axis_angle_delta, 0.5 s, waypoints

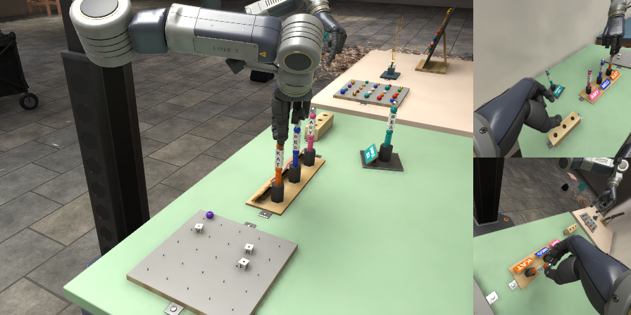R 523 -115 148, 0 0 -100, -45 89 0, 10, tips 15 34 125, 24 60 125, 6 59 126, -10 40 66, -21 39 59. L 451 302 205, 1 -41 -91, -93 33 -15, 18, tips 15 -23 124, 15 -71 126, 6 -43 74, -10 -40 66, -21 -39 59. Base. Camera 824 -792 487, -45 76 -47, 86 51 0

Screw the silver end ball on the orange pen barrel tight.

right position: -0.1 -0.1 -0.1; rotation: -0.01 -0.01 -1.00 50.0; gripper: 0.0; thumb: 0.1 0.8 -0.2; index: -0.1 -0.4 -0.1; middle: 0.0 -0.5 -0.2; ring: 0.0 0.0 -0.3; little: 0.0 0.0 -0.3
left position: 0.0 -0.1 0.0; gripper: 1.8; thumb: 0.0 0.0 0.0; index: 0.0 0.1 -0.1; middle: 0.0 0.0 0.0; ring: 0.0 0.0 0.0; little: 0.0 0.0 0.0
base: 0.0 0.0 0.0
